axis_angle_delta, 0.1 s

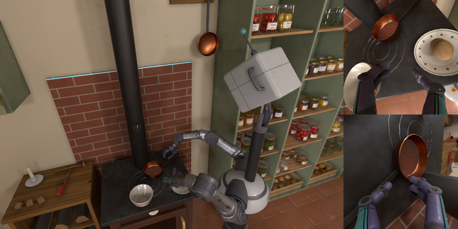R 524 -97 934, 40 49 -77, 58 52 63, 28, tips 0 -20 96, 8 19 97, -8 19 97. L 391 114 964, 55 -40 -73, -83 -39 -41, 35, tips 0 24 96, 8 -22 97, -8 -22 97. Camera -24 793 1838, 42 -77 -48, -89 -46 -4

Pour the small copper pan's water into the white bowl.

right position: 0.2 1.1 -0.1; gripper: 2.8; thumb: 0.0 0.0 0.0; index: 0.0 0.0 0.0; middle: 0.0 0.0 0.0
left position: 1.3 2.6 0.1; rotation: 0.87 -0.38 -0.30 8.4; gripper: 3.0; thumb: 0.0 -0.1 0.0; index: 0.0 0.1 0.0; middle: 0.0 0.1 0.0
